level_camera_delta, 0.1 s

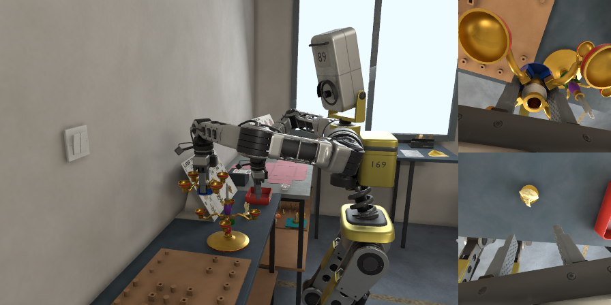R 120 562 1490, 0 100 0, -5 0 100, 54. L -91 401 1142, 0 100 0, 17 0 99, 39. Base. Camera 674, 0 24 97, 100 1 0

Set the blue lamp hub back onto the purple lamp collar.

R500500500 L528485544500496500491 B500500500
